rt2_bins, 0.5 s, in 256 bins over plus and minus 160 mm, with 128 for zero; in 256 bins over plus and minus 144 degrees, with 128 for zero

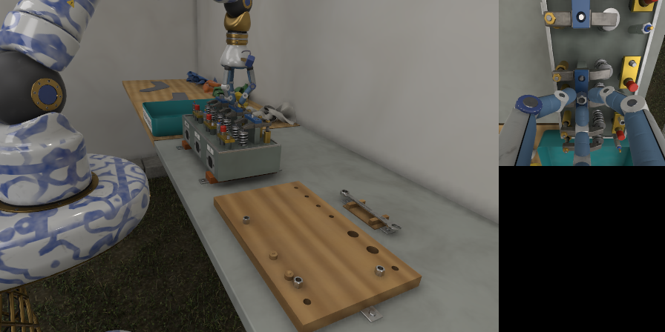R 521 251 162, 0 0 -100, -86 51 0, 18, tips 0 -17 147, 15 9 146, -14 9 147. Base. Camera 163 -577 354, 41 82 -41, 90 -43 4

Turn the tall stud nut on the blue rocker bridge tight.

0 128 128 128 128 128 150 222 128 128 128 128 128 128 128 128 128 128 128 128
